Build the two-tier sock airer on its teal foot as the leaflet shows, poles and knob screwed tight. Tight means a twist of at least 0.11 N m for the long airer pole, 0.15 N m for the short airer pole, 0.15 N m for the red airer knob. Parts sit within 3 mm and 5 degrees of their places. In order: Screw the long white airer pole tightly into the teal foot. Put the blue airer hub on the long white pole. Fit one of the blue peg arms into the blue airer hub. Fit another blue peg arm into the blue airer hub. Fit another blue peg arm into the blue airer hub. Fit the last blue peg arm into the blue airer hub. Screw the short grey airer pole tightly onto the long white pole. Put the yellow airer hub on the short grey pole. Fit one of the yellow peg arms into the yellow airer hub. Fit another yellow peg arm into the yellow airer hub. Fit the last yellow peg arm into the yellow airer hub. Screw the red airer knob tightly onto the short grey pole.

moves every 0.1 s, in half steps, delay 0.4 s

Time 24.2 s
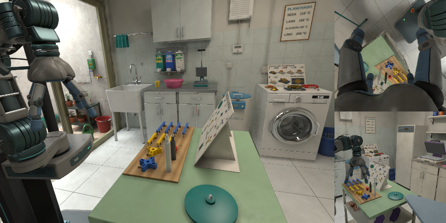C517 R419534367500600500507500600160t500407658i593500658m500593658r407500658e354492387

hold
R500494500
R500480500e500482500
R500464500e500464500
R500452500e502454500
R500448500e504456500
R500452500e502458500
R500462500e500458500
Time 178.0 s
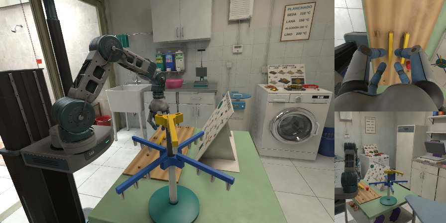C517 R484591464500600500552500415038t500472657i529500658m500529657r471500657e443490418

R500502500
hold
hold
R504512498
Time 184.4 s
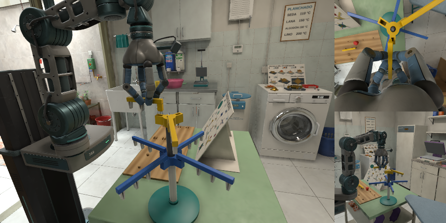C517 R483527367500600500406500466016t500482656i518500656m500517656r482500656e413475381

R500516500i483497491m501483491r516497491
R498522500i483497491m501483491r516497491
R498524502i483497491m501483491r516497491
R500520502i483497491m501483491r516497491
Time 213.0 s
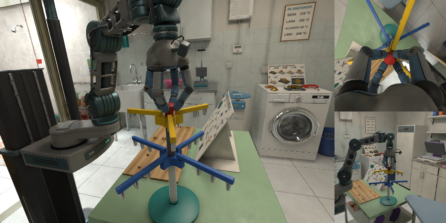C517 R499529359500600501407500537028t500477657i523500656m500524657r477500657e446480404

R500500500500388500500t500495501m500505501r495500501
R500500500500388500500r498500500
R500498500500388500500e498498498
R500500500502386500500m500499500
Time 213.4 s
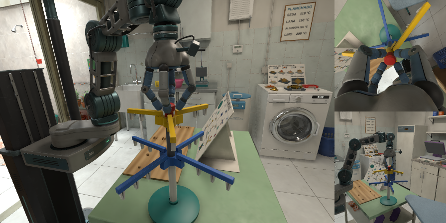C517 R499529358500600500400500498041t500470657i530500657m500530657r470500657e445479404

R500500502502386500500
R500500500500388500500
R500500498500388500500
R500500500500386500500
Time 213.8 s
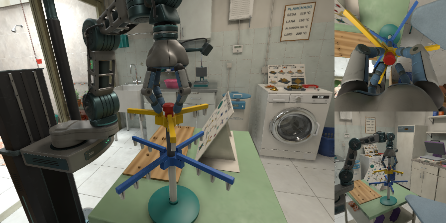C517 R499529358500600500434500425048t500467658i532500657m500534658r467500657e444478403

R500500500500386500500
R500500500500388500500
R500500500500388500500e495500492
R500500500502388500500
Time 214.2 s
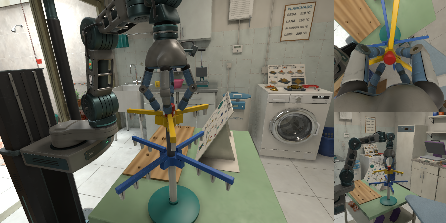C517 R499529358500600500512500401047t500467658i532500657m500533658r467500657e442478401

R500500502500386500500
R500500500500386500500
R498500498500388500500
R500500500500388500500
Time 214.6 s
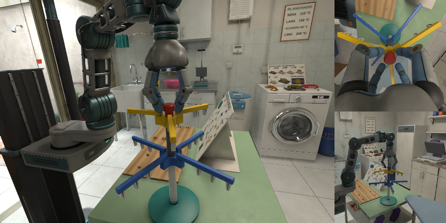C517 R499529358500600500581500442047t500467658i532500657m500533658r467500657e441477399

R500500500500386500500
R500500500500386500500e495500490
R500500500502388500500
R500500502500388500500
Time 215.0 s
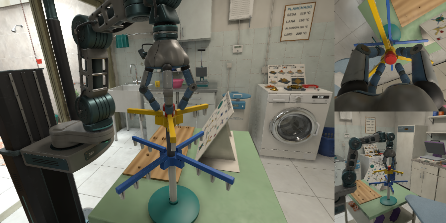C517 R499529358500600500598500521047t500467658i532500657m500533658r467500657e438477396

R500500500500386500500
R498500498500388500500
R500500500500388500500
R500500500500392500500t500506500i494500500m500493500r505500500
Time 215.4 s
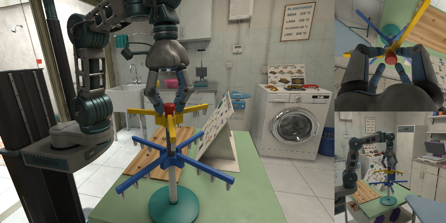C517 R499529359500600500550500587047t500467658i532500657m500533658r467500657e437477393

R500498500500420500500t500512500i488500500m500487500r511500500
R500500500502452500500t500512500i488500500r511500500
R500500500502480500500t500506500i495500500m500494500r510500500
R500500500500494500500m500497498r501500499
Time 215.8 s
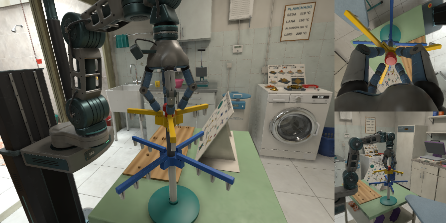C517 R499529359500600500469500595047t500467658i532500657m500533658r467500657e435477389

Rt500509495i486500493m500484492r512500494
Rt500516492i475500487m500474486r522500488
Rt500513493i479500490m500478489r519500491
R500500500500508498500t500513494i480500490m500478489r519500491
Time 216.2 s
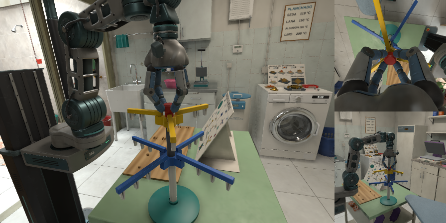C517 R499529359500600500441499581030t500476658i524500658m500525659r475500658e435477388

R500500500500546498500t500513493i479500489m500477488r519500490
R500500500500586500500t500514493i478500489m500476488r521500490
R502500500500606500500t500515492i476500487m500474486r523500488
R500500500500610500500t500518490i472500484m500470483r526500485
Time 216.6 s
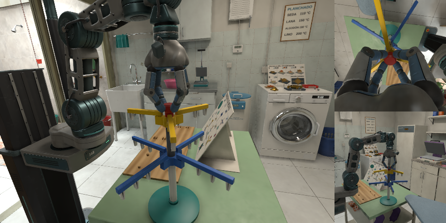C517 R499529358500600500442500581027t500478657i523500657m500524658r476500657e434477388

R500500500500610500500t500520489i469500481m500467481r529500483
R502500500500610502500m500466480r530500482
R502500500498610502500t500521489i468500480m500466479r531500482
R502500500498610500500e510500521
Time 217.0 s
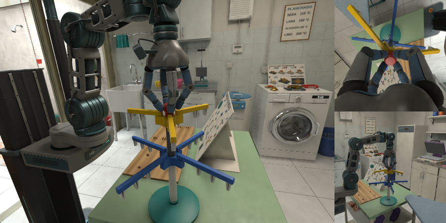C517 R499529359500600500500500600027t500478657i522500657m500524658r476500657e436477391

R502500498498610500500
R502500500500610500500
R502500498500610500500
R502500498500610500500
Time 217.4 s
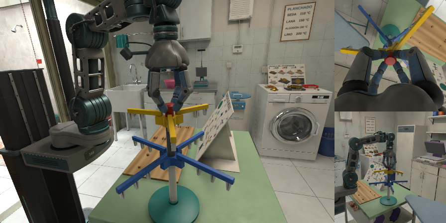C517 R499529359500600500572500569026t500478657i522500657m500524657r477500657e438477395

R502500498500610500500
R502500498500612500500
R502500498498612500500
R502500498498610502500e511502511
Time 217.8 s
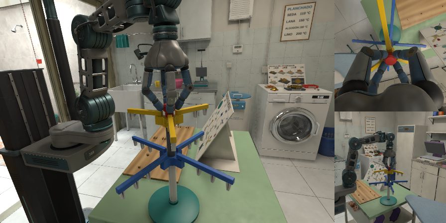C517 R499529359500600501600500495026t500478657i522500657m500524657r477500657e440477398

R502500496500610502500
R502500496500610500500
R500500496500610498500
R500500496500610500500
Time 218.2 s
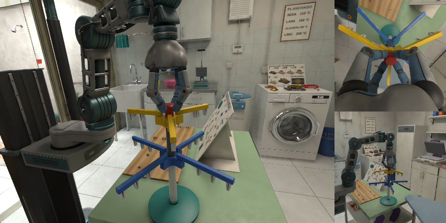C517 R499529359500600500564500423026t500478657i522500657m500524657r477500657e441477400

R500500498500610500500
R500500498500610500500
R500500498500610500500
R500500498500610500500e511506507
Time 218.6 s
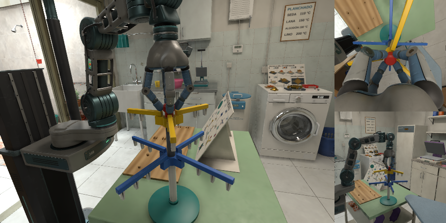C517 R499529359500600500489500401026t500478657i522500657m500523657r477500657e443478402

R500500498500610500500
R500500498500612500500
R500500498500610500500
R500500500500602500500
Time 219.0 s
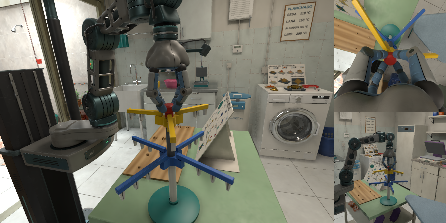C517 R499529359500600500420500440026t500478657i522500657m500523657r477500657e444479403

R500500500500566500500
hold
hold
hold
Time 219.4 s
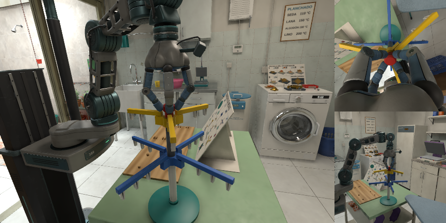C517 R499529359500600500401500516026t500478657i522500657m500524657r477500657e446479404

R500498498500494500500t500511495i483500491m500482491r516500492
R500498498500488500500t500499500i499500500m500501500r499500500
R500498500500476500500t500498500i502500500m500502500r498500500
R500498500500460498500t500496500i504500500m500504500r496500500
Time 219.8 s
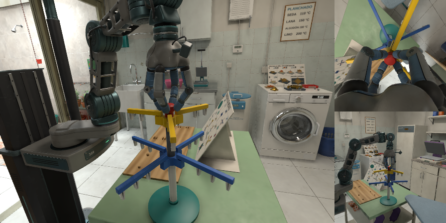C517 R499529359500600500406500535026t500478657i522500657m500524657r477500657e446479404

R500500500500430498500t500491500i509500500m500508500r492500500
R498500502500402500500t500491500i509500500m500508499r491500500
R498500502500390500500t500494500m500505499r495500500
R500500500500388500500i503500500m500502500
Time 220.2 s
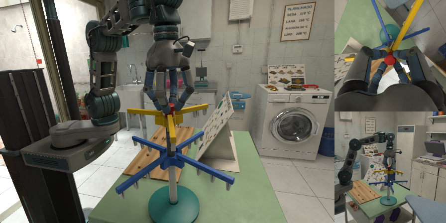C517 R499529359500600500403500523031t500476657i524500658m500526658r474500657e445479404

R500500500500388500500
R500500500500388500500
R500500500500388500500e498500496
R500500500500386500500
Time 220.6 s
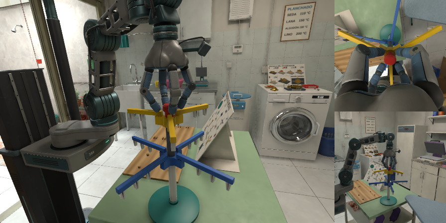C517 R499529359500600500411500454047t500467657i533500657m500533657r466500657e444478403

R500500500500386500500
R500500498500388500500
R500500498500388500500
R500500500500388500500e497498492
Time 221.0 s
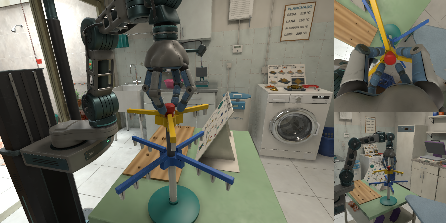C517 R499529359500600500474500403047t500467657i533500657m500534658r467500657e443478402

R500500500502388500500
R500500502500388500500
R500500500500388500500
R498498498500388500500
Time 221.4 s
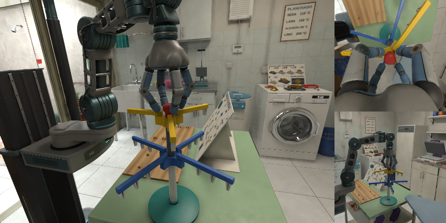C517 R499529359500600500554499416047t500467657i533500657m500534658r467500657e441477400

R500500500500386500500
R500500500500386500500
R500500500500388500500
R500500500500388500500e495498490
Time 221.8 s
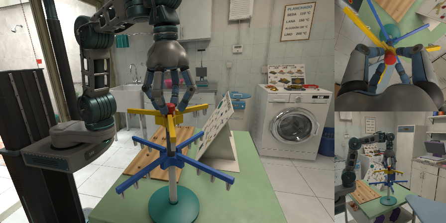C517 R499529359500600500598500483047t500467657i533500657m500534658r467500657e439477397

R500500500500388500500
R500500502500388500500
R500500500500388500500
R500500498502388500500
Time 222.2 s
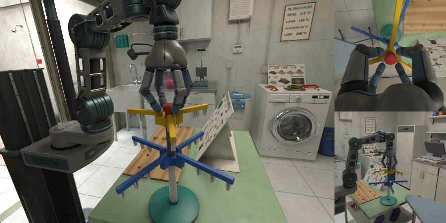C517 R499529359500600500579500561047t500467657i533500657m500534658r467500657e437477394

R500500500502388500500
R500500500500392500500t500505501i494500500m500494500r505500501
R498498500500420500500t500511501i488500500m500488500r511500501
R498500500500452500500t500511500i488500500m500487500r511500500
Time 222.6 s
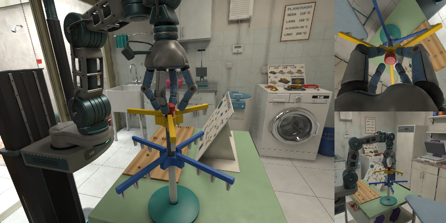C517 R499529359500600500508500600047t500467657i533500657m500534658r467500657e436477391

R500500502500480500500t500503499i496500499m500496499r504500499
Rt500509495i486500493m500485493r515500493
R500500500500500500500t500518490i474500485m500473484r527500485
R500500500t500523488i468500480m500466479r533500480
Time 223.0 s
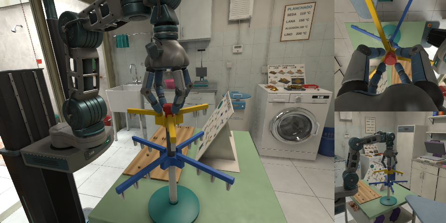C517 R499529359500600500444500583034t500474658i526500658m500527658r473500658e434477388

Ri468500480r533500480
R500498500500508498500
R500498500500546498500
R500500500500586500500r533500480
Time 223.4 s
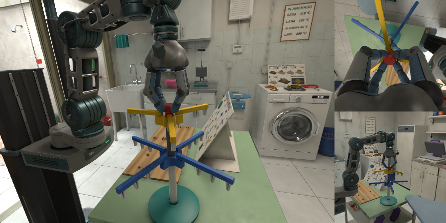C517 R499529359499600500439500580028t500477656i523500657m500524657r476500657e434477388

R502500500500606500500m500467479
R500500500500610500500
R500500500500610500500
R502500500500610500500
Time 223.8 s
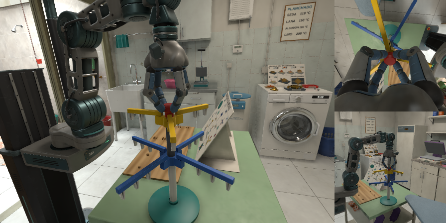C517 R499529359500600500459500591027t500477656i522500656m500523657r476500657e435476389

R502500500500608500500
R502500500500608502500
R502500500500610502500e512502519
R502500498498610500500
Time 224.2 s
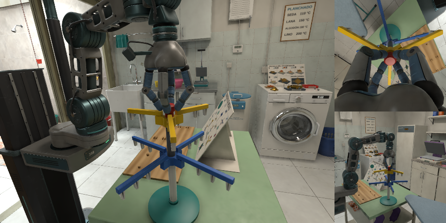C517 R499529359500600501537499593027t500477656i522500656m500523657r476500657e436476393

R502498500498610500500
R500500498500610500500
R500500498500610500500
R502500498500610500500
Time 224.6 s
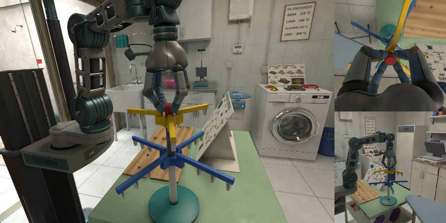C517 R499529359500600500593500537027t500477656i522500656m500523657r476500657e439477397

R500500498500608500500
R500498498500608500500e511504513
R500498498500610502500
R500500498500610500500
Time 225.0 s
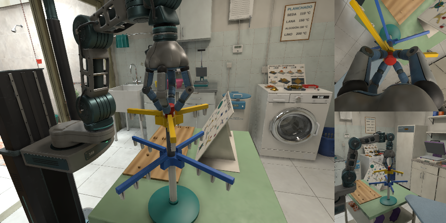C517 R499529359500600500591500458027t500477656i522500656m500523657r476500657e440477399

R500500498500610500500
R500498500500610500500
R500498498500610500500
R500500500500610500500e509504511
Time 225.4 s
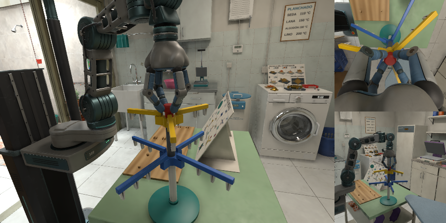C517 R499529359500600500533500406027t500477656i522500656m500523657r476500657e442478401

R498500500500610500500
R500500500500610500500
R500498498500610500500
R500498500500610500500
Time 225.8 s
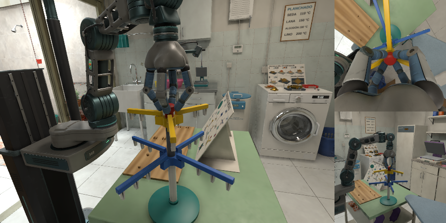C517 R499529359500600500454500411027t500477656i522500656m500523657r476500657e444478403

R500500500500610500500e507504509
R498500500500602500500
R500498502500566500500
hold
